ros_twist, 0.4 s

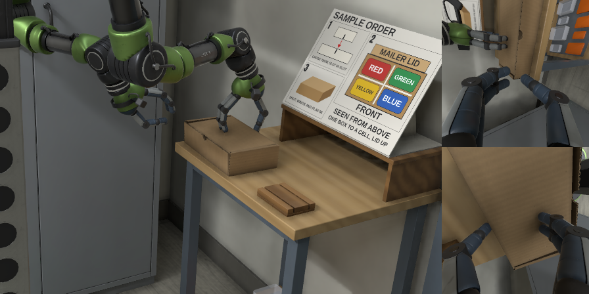R 535 -79 73, -14 0 -99, -96 23 14, 78, tips 0 -49 145, 12 45 146, -12 47 146. L 341 -13 112, 87 -8 -48, -48 1 -88, 17, tips 0 17 146, 12 -17 147, -12 -16 147. Base. Camera -434 -1483 706, 50 78 -38, 85 -52 7

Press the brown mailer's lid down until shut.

right_twist: {linear: {x: -0.017, y: -0.066, z: 0.128}, angular: {x: 0.00, y: -0.15, z: -0.07}}
right_gripper: {position: 0.080}
right_thumb: {thumb_x: 0.000, thumb_y: -0.005, thumb_z: 0.000}
right_index: {index_x: 0.000, index_y: 0.009, index_z: 0.002}
right_middle: {middle_x: 0.000, middle_y: 0.004, middle_z: 0.002}
left_twist: {linear: {x: -0.028, y: 0.134, z: 0.090}, angular: {x: 0.00, y: 0.00, z: 0.00}}
left_gripper: {position: 0.090}
left_thumb: {thumb_x: 0.000, thumb_y: 0.081, thumb_z: -0.002}
left_index: {index_x: 0.000, index_y: -0.079, index_z: -0.002}
left_middle: {middle_x: 0.000, middle_y: -0.079, middle_z: -0.002}
cmd_vel: {linear: {x: 0.000, y: 0.000}, angular: {z: 0.000}}
